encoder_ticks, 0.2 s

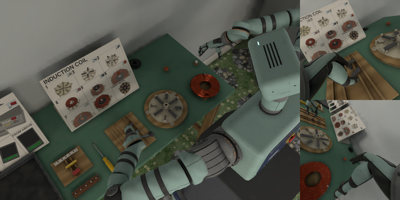R joints 67 90 -70 129 -123 48 -161, 434 -238 966, 0 0 -100, 82 57 0, 81, tips 13 -10 103, 20 89 104, 5 90 105. L joints 31 78 -63 119 25 -33 102, 410 259 801, 2 -38 -93, -100 0 -2, 15, tips 13 -20 105, 13 -59 105, 5 -36 62. Torso joints 258. Base. Camera -51 561 1960, 41 -35 -84, -65 -76 0
2808,3067,1255,3512,644,2599,212,81,13,-10,103,20,89,104,5,90,105,2401,2937,1326,3402,2335,1669,3207,15,13,-20,105,13,-59,105,5,-36,62,258,0,0,2048

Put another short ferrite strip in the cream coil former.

2806,3065,1254,3510,642,2597,213,81,13,-10,103,20,89,104,5,90,105,2413,2915,1307,3373,2316,1669,3224,12,13,-24,104,13,-57,105,5,-36,62,259,0,0,2048
